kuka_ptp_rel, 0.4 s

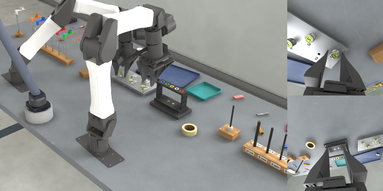R joints 10 -3 97 76 91 10, 308 -254 159, 16 0 -99, 0 100 0, 42. L joints 31 45 62 72 91 56, 418 46 28, 2 0 -100, -43 90 0, 40. Camera -579 -1245 885, 57 65 -51, 76 -65 3

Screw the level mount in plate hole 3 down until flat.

L: PTP_REL {A1 -1.04, A2 -8.39, A3 14.24, A4 -5.40, A5 -0.04, A6 45.90}
